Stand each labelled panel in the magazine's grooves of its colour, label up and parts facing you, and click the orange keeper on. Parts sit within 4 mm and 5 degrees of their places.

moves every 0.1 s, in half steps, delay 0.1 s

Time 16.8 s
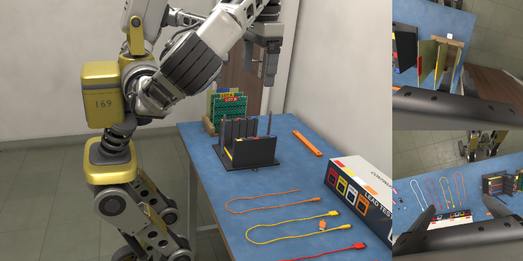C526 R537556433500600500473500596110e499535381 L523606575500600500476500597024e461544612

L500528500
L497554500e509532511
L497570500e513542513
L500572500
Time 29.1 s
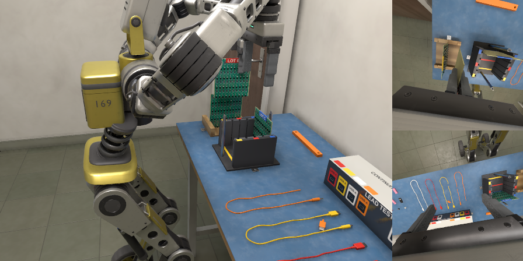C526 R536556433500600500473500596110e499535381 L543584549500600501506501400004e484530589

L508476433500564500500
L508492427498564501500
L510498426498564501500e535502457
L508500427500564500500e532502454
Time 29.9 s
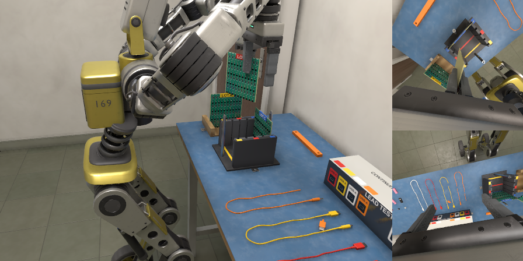C526 R537556433500600500473500596110e499535381 L546579518500600501421500439004e499532569

L510510426499560498500
L509536431499544498500
L505562442500526500500
L502562468
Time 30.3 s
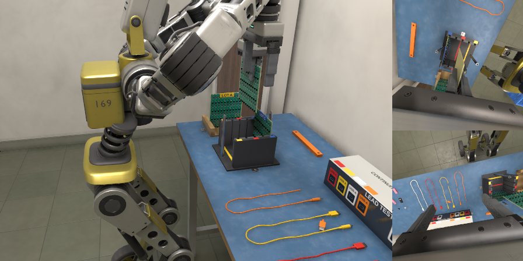C526 R536556433500600500473500596110e499535381 L548585503499600500404499473004e505537559

L501546489
L500522500
L500506503500500500500
L500500500
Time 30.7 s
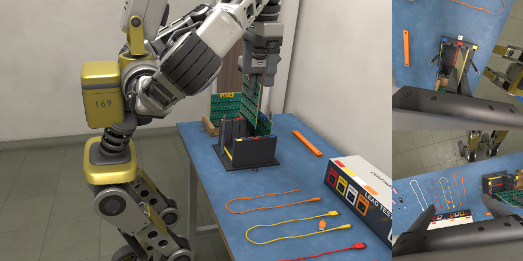C526 R537556433500600500473500596110e499535381 L548593500499600500403499475004e507539559

hold
hold
hold
L500514500
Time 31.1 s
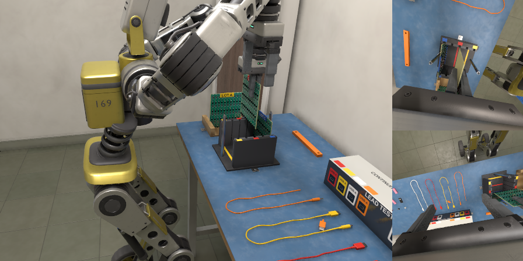C526 R537556433500600500473500596110e499535381 L548593500499600500403499475004e507539559

L500528500
L500532500
L500528500
L499526498
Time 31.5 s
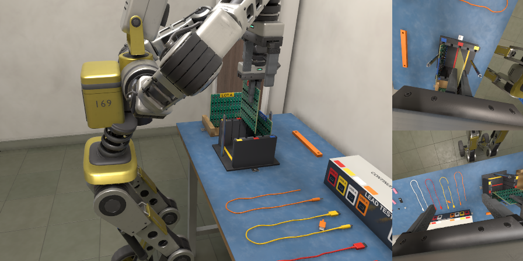C526 R537556433500600500473500596110e499535381 L548599500499600500403499475004e508542559

L500528500e501504502
L500540500
L500556500
L500574500
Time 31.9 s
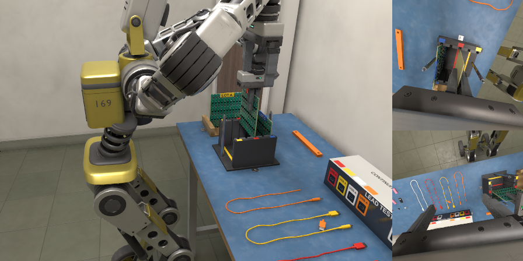C526 R536556433500600500473500596110e499535381 L548609500499600500403499475004e509545560

L500582500
L500574500
L500558500497500500500
L500538500
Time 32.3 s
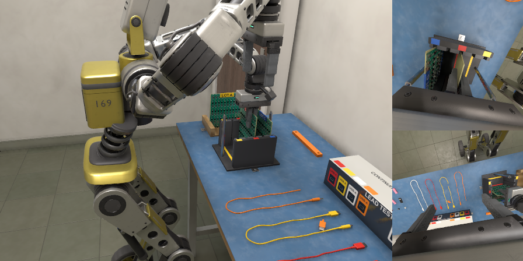C526 R537556433500600500473500596110e499535381 L548624500499600500403499476004e512552560

L498524501500500500500
hold
hold
L500500500
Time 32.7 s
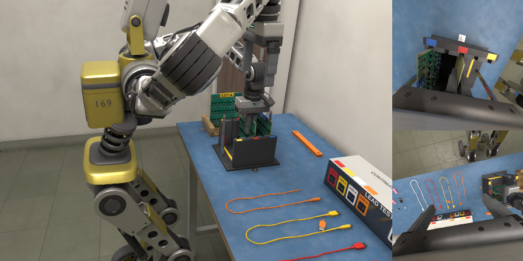C526 R537556433500600500473500596110e499535381 L548627500499600499403499476004e512554560

hold
L500500500500500500520
hold
hold
hold
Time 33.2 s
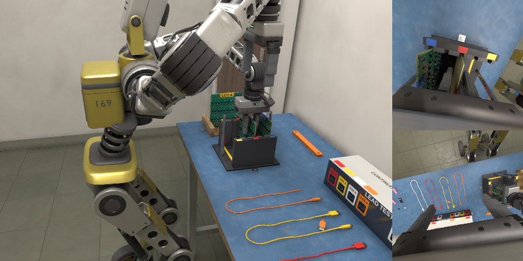C526 R537556433500600500473500596110e499535381 L548627500499600499403499476024e512554560

L500498500
L500484500
L500462500
L500432500
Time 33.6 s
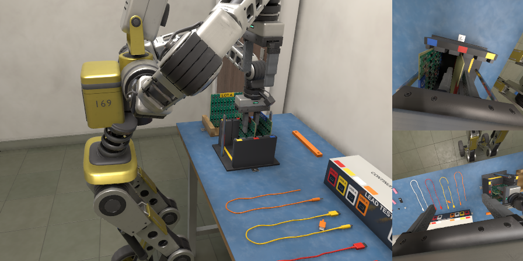C526 R537556433500600500473500596110e499535381 L548623500499600499403499476024e512552560

L501410504500498500500
L497410525500484500500
L493426549500466500500e469450535
L491458569500450500500e467462549
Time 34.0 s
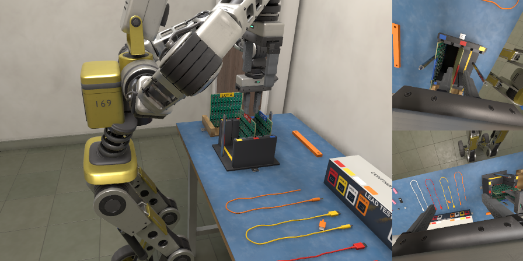C526 R537556433500600500473500596110e499535381 L548605506500600499407500463024e507542565

L490488577501440502500
L489504583501436502500
L489504583500436500500
L488504581500436500500
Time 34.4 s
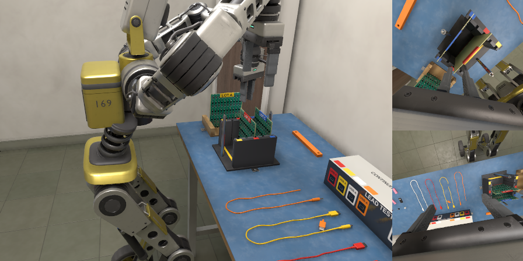C526 R537556433500600500473500596110e499535381 L545604523500600499433500425024e499539578

L491504582501436502500
L491504582501436502500
L489502583500436500500e457488545
L489502583502436499500
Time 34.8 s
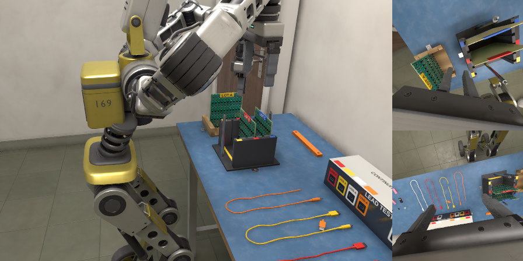C526 R537556433500600500473500596110e499535381 L543605541500600499476499403024e491537589

L489502583502438499500
L489504583501442502500
L490504580501450502500
L491504566500470500500
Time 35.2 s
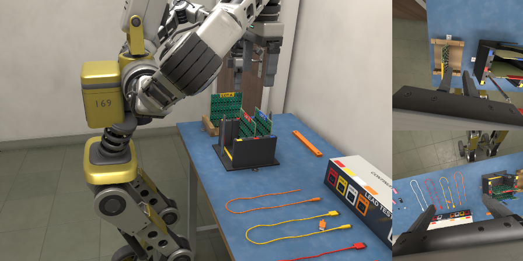C526 R537556433500600500473500596110e499535381 L541606559500600500519500402024e481538598

L493502546500488500500
L496500524
hold
hold
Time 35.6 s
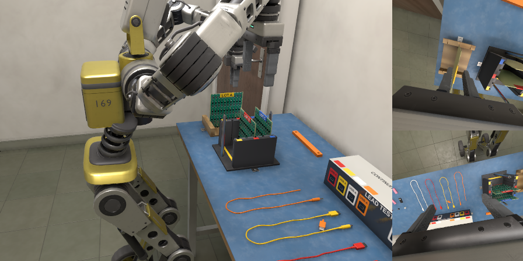C526 R537556433500600500473500596110e499535381 L539606565500600500525500403024e478539601

L502500499
hold
hold
hold
L500514500
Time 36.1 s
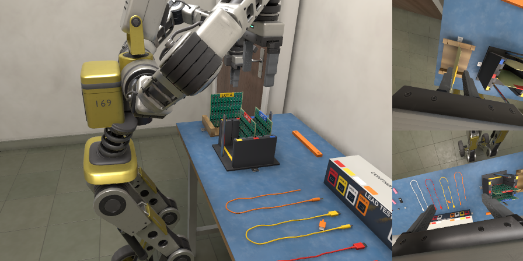C526 R537556433500600500473500596110e499535381 L540606565500600500525500403024e478539601

L500530500
L501552502
L501570502
L500572500e516536508
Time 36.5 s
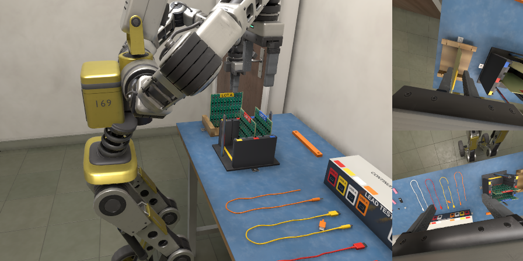C526 R536556433500600500473500596110e499535381 L540616565500600500525500403024e481543602

L500562500e513534507
L500546500e511524504
L500528500e507514502
L500514500
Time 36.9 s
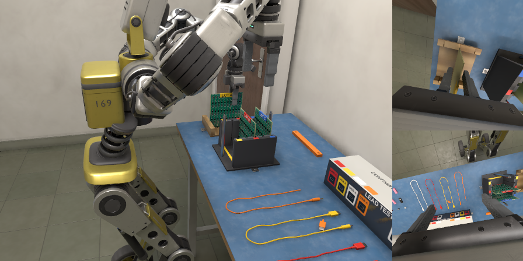C526 R537556433500600500473500596110e499535381 L540627565500600500524500403024e483548603

hold
hold
L500498500500500500476
hold
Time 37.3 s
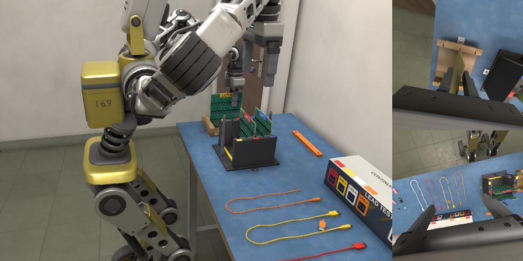C526 R537556433500600500473500596110e499535381 L540627565500600500524500403010e483549603

hold
hold
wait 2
L502486499
L502468499
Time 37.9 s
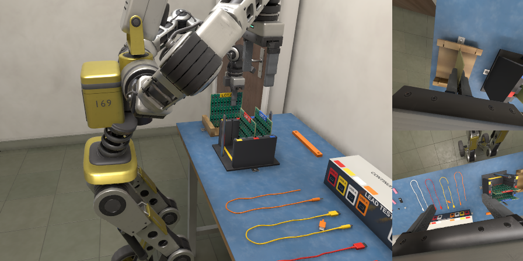C526 R537556433500600500473500596110e499535381 L540626565500600500524500403004e483548603

L500440500
L500416500
L499402498
L499398498
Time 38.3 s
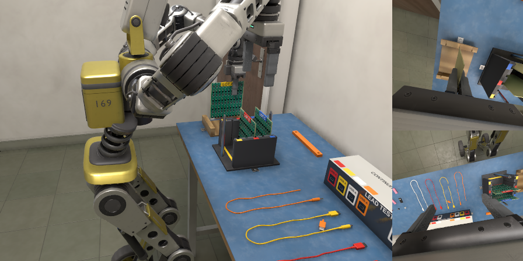C526 R536556433500600500473500596110e499535381 L540610565500600500524500403004e479543603

L499396498e483460485
L499396496500506500500e488460482
L497404480500522500500e497464477
L496418460500540500500
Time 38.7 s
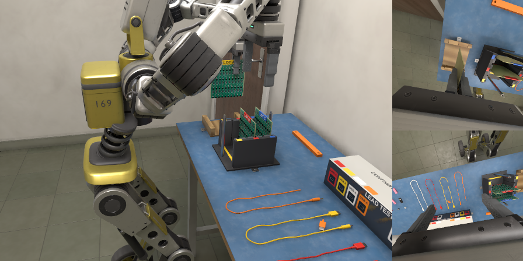C526 R536556433500600500473500596110e499535381 L539588563500600500517499402004e477534599

L494444438500552500500
L494468423500558500500
L493488414501560502500
L493498411500560500500
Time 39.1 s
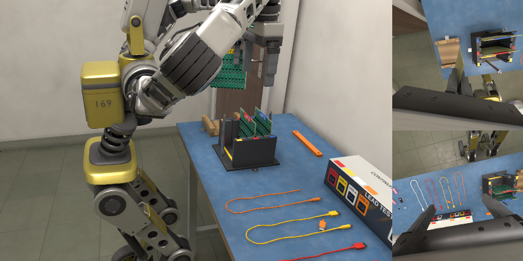C526 R536556433500600500473500596110e499535381 L538579547500600500475500403004e482531592

L491502412500560500500
L491500412500560500500
L493500411498560501500e534494453
L493500411498560501500
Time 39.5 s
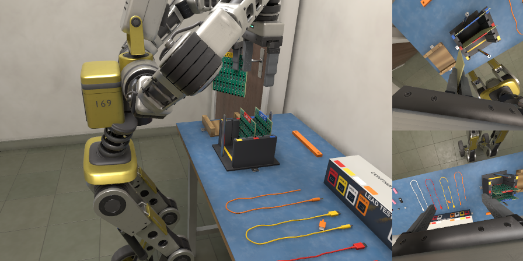C526 R537556433500600500473500596110e499535381 L537579528500600500435500424004e490530583

L491500412500560500500
L491500412500558500500
L493504411497556500500
L493514411497552500500
